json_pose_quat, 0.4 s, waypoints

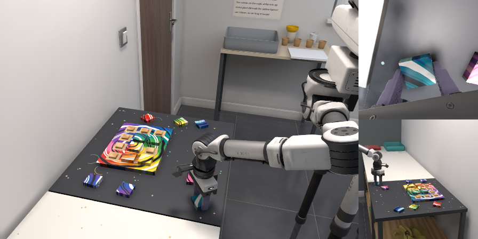R 588 230 15, 0 0 -100, 56 -83 0, 51. Base. Camera 529 919 749, 17 -83 -52, -98 -22 3
{"arm": {"position": [0.588, 0.230, 0.015], "rotation": [0.000, -0.957, -0.290, -0.002], "gripper": 0.051}, "base": [0.000, 0.000, 0.000]}

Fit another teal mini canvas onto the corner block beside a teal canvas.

{"arm": {"position": [0.588, 0.229, 0.027], "rotation": [0.000, -0.957, -0.291, -0.002], "gripper": 0.048}}
